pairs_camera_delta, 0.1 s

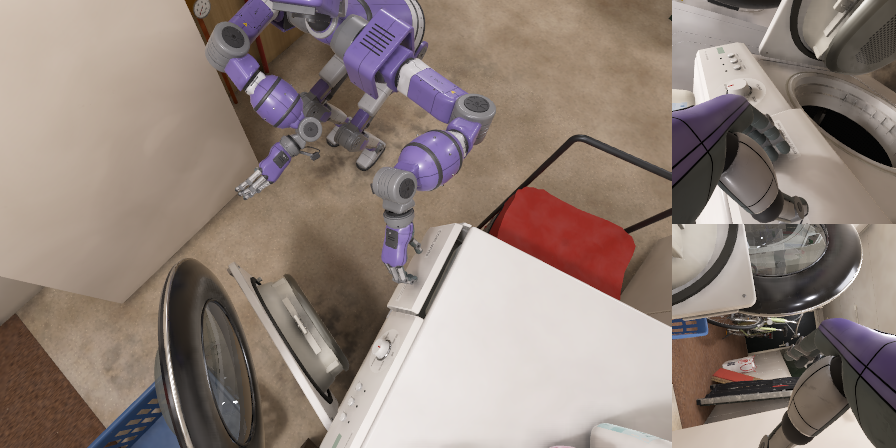R -242 -121 1095, -81 31 49, -15 70 -70, 96, tips 15 -12 123, 21 106 124, 4 106 125, -13 107 122. L 179 91 904, 62 43 66, 49 -87 11, 50, tips 15 -14 125, 21 -79 126, 4 -79 126, -13 -79 121. Camera 1691, -2 -32 -95

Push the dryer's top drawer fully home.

R: position x=+0 y=+0 z=+0 thumb thumb_x=+0 thumb_y=+0 thumb_z=+0 index index_x=+0 index_y=+0 index_z=+0 middle middle_x=+0 middle_y=+0 middle_z=+0 ring ring_x=+0 ring_y=+0 ring_z=+0 | L: position x=+7 y=+3 z=+0 rotation rx=+0.1 ry=-0.1 rz=-0.5 thumb thumb_x=-1 thumb_y=+0 thumb_z=+0 middle middle_x=+0 middle_y=+1 middle_z=+0 ring ring_x=-1 ring_y=+1 ring_z=+0
